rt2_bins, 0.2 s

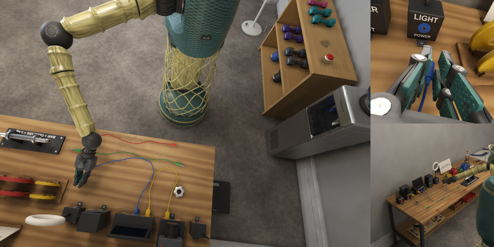R 876 -672 77, 76 -35 -55, -42 -91 0, 13. Base. Camera 963 -250 1055, -36 13 -92, 8 99 11

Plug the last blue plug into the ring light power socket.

0 136 129 125 123 114 151 240 128 128 128
